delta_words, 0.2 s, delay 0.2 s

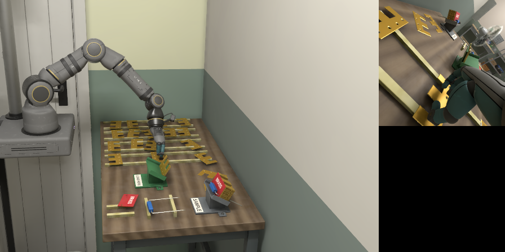R -92 761 1653, -3 100 1, 20 1 -98, 19, tips 14 17 91, 14 60 92, 5 37 62. Base. Camera 1626, 1 36 93, 100 -3 0

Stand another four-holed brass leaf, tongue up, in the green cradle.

R down 8 away 1 open 1t500500500i500500500m500500499 B500500500
